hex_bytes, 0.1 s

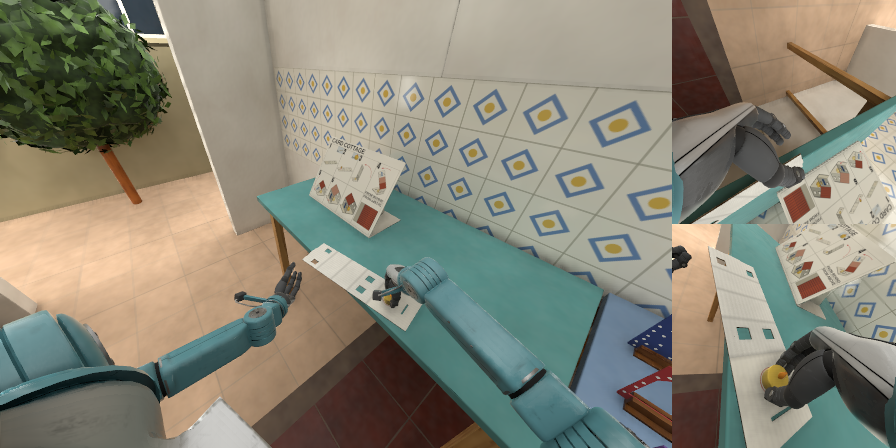R 156 538 386, 0 100 0, 3 0 100, 31, tips 15 20 125, 21 68 126, 4 66 125. L -134 557 490, 26 -26 93, -7 -97 -25, 48, tips 15 -15 124, 23 -78 126, 6 -78 125. Base. Head 31 37. Camera 1409, 0 60 80, 100 0 0

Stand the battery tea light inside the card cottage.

800800800800800800A287FE7E88038018158047FF8148038008008008008008007FF800800800800800800800800800800800800800800
